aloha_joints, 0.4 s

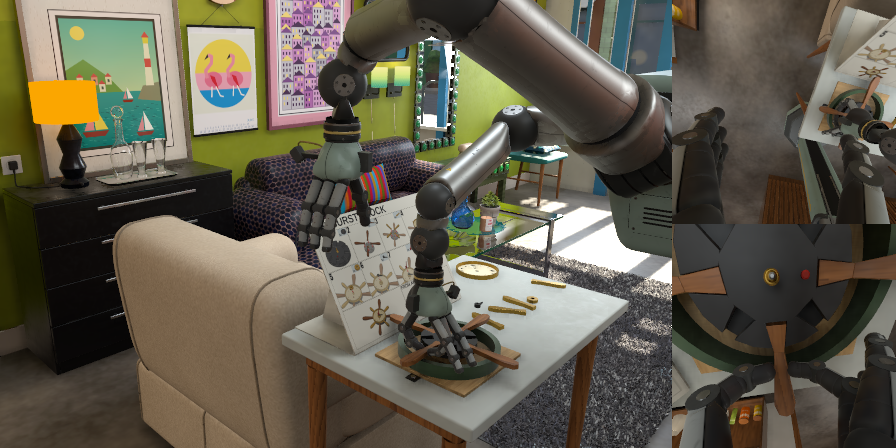R joints 85 -11 -116 76 -58 7 3, 429 148 42, -9 11 -99, -99 8 10, 11, tips 0 -18 129, 23 91 138, 0 11 131, -23 91 138. L joints 147 51 -142 110 -76 29 -128, 478 365 351, 0 0 -100, 9 -100 0, 126, tips 0 76 145, 23 -74 147, 0 -74 147, -23 -74 147. Torso joints 799. Base. Camera -109 1091 640, 61 -74 -29, -77 -64 1
[2.571, 0.891, -2.482, 1.925, -1.334, 0.504, -2.229, 1.00, 0.000, 0.076, 0.145, 0.023, -0.074, 0.147, 0.000, -0.074, 0.147, -0.023, -0.074, 0.147, 1.484, -0.195, -2.025, 1.319, -1.013, 0.117, 0.057, 0.09, 0.000, -0.018, 0.129, 0.023, 0.091, 0.138, 0.000, 0.011, 0.131, -0.023, 0.091, 0.138, 0.799, 0.000, 0.000, 0.000]

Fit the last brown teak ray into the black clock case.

[2.571, 0.892, -2.482, 1.925, -1.334, 0.504, -2.230, 1.00, 0.000, 0.076, 0.145, 0.023, -0.074, 0.147, 0.000, -0.074, 0.147, -0.023, -0.074, 0.147, 1.479, -0.179, -2.029, 1.368, -0.990, 0.042, 0.085, 0.00, 0.000, -0.015, 0.128, 0.023, 0.091, 0.138, 0.000, 0.007, 0.129, -0.023, 0.091, 0.138, 0.799, 0.000, 0.000, 0.000]
